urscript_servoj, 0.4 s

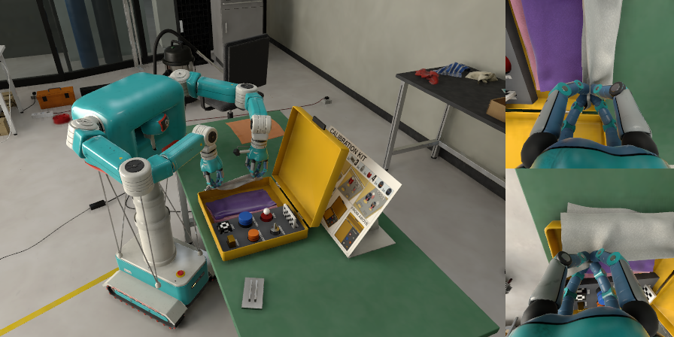R joints 81 33 -66 102 79 -92 79, 436 -49 94, 11 5 -99, 99 8 11, 2, tips 0 -9 123, 9 0 122, 0 6 121, -9 0 122. L joints 84 30 -67 69 -89 89 -120, 539 80 95, -5 -12 -99, -100 -8 6, 5, tips 0 8 120, 9 0 120, 0 -11 121, -7 0 120. Torso joints 384. Base. Camera 1133 -1002 952, -41 72 -56, 87 48 -1
servoj([1.4116, 0.5689, -1.1556, 1.7878, 1.3705, -1.5975, 1.3831]) # right
rq_move(251) # right
set_thumb([0.000, -0.009, 0.123]) # right
set_index([0.009, 0.000, 0.122]) # right
set_middle([0.000, 0.006, 0.121]) # right
set_ring([-0.009, 0.000, 0.122]) # right
servoj([1.4746, 0.5240, -1.1721, 1.2098, -1.5568, 1.5468, -2.0954]) # left
rq_move(244) # left
set_thumb([0.000, 0.008, 0.120]) # left
set_index([0.009, 0.000, 0.120]) # left
set_middle([0.000, -0.011, 0.121]) # left
set_ring([-0.007, 0.000, 0.120]) # left
set_torso([0.384])
set_base([0.000, 0.000, 0.0000])

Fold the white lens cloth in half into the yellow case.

servoj([1.3767, 0.6050, -1.1789, 1.7432, 1.3239, -1.5607, 1.2965]) # right
rq_move(255) # right
set_thumb([0.000, 0.007, 0.112]) # right
set_index([-0.014, 0.000, 0.107]) # right
set_middle([0.000, -0.014, 0.107]) # right
set_ring([0.013, 0.000, 0.107]) # right
servoj([1.4828, 0.4158, -1.1864, 1.0196, -1.5849, 1.4899, -2.1866]) # left
rq_move(255) # left
set_thumb([0.000, -0.002, 0.114]) # left
set_index([-0.009, 0.000, 0.109]) # left
set_middle([0.000, 0.008, 0.110]) # left
set_ring([0.009, 0.000, 0.109]) # left
set_base([0.000, 0.000, 0.0004])
